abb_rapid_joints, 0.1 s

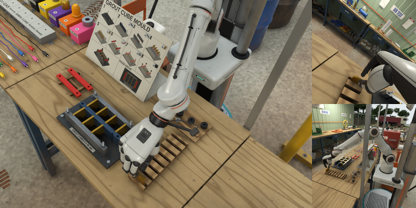R joints -25 32 95 -58 25 62, 738 263 84, 10 0 -100, 100 0 10, 2, tips 21 49 176, 23 83 178, 9 62 105, -14 57 94, -30 55 85. Torso joints 493. Base. Camera 1090 584 1011, -50 -40 -77, -69 72 7
MoveAbsJ [-25.0,31.6,94.8,-57.9,25.1,62.1], vmax, fine, tool0;
g_MoveTo 2.0;
Set_thumb [21.3,49.3,176.2];
Set_index [22.8,83.4,178.2];
Set_middle [9.2,61.8,105.0];
Set_ring [-13.8,56.8,94.0];
Set_little [-30.5,55.3,84.5];
Set_torso [492.9];
Set_base [0.0,0.0,0.0];

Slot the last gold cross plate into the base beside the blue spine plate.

MoveAbsJ [-25.0,32.4,94.9,-59.7,24.4,64.4], vmax, fine, tool0;
g_MoveTo 2.1;
Set_thumb [21.4,49.9,176.2];
Set_index [22.9,82.7,178.2];
Set_middle [9.2,62.2,104.8];
Set_ring [-13.8,57.2,94.0];
Set_little [-30.2,55.3,84.6];
Set_base [-0.1,0.0,0.0];
